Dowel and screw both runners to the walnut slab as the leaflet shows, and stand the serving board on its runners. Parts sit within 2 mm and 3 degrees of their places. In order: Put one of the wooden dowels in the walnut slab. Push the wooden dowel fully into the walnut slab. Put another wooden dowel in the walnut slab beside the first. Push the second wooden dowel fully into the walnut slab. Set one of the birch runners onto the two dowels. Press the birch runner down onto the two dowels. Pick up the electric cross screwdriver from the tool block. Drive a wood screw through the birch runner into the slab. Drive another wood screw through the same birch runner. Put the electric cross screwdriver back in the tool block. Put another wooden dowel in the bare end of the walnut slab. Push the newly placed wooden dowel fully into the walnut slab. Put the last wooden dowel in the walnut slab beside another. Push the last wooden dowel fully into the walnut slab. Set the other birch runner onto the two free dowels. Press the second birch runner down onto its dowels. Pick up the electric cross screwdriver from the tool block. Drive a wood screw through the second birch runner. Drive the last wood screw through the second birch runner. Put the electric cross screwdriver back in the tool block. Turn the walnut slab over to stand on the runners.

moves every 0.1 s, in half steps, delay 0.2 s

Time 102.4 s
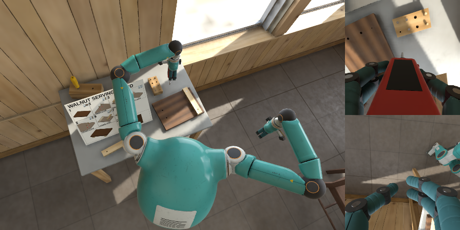C567 R644780345500600500414500449012t500484645i512514646m488514646e657724271 L522787434500600500493500600035t500526645i512474646m488474646e458737396

L445518512e465504487
L478528504e483506494
L496520499
hold
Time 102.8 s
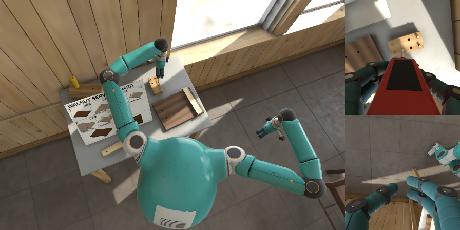C567 R644780345501600500414501449012t500484645i512514646m488514646e657723271 L504789437500600499493501600035t500526645i512474646m488474646e446738392

hold
hold
L503512501
L503524501502500499500
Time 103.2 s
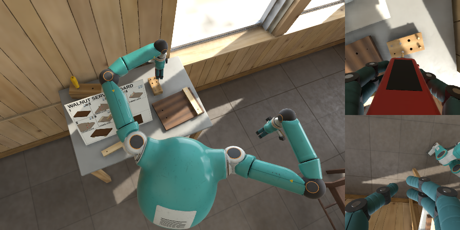C567 R644780345501600500414501449012t500484645i512514647m488514646e657724271 L504791437499600499493501600035t500526645i512474646m488474646e445739392

L502522499
L500512500501500497500
L500508500
L500508500
